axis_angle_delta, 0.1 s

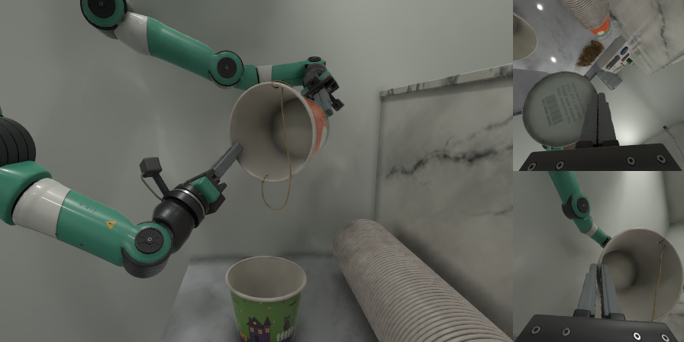R 338 66 414, 28 84 47, 79 -48 38, 6. L 512 152 488, 11 -88 -46, 80 -20 57, 0. Base. Camera 486 -466 473, -19 97 -18, 98 19 -1

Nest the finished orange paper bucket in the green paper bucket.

right position: 0.1 0.2 0.1; rotation: 0.43 -0.83 -0.35 0.2; gripper: 0.0
left position: 0.0 0.0 0.0; rotation: -0.16 0.92 -0.35 0.1; gripper: 0.0
base: 0.0 0.0 0.0
